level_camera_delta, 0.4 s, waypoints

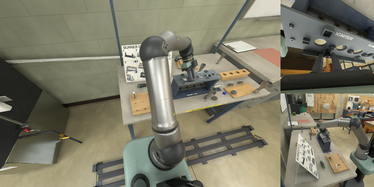R 354 452 476, 40 78 -48, 75 2 66, 22. Base. Camera 635, 0 80 60, 100 0 0

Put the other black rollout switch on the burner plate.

R460455499509493509500
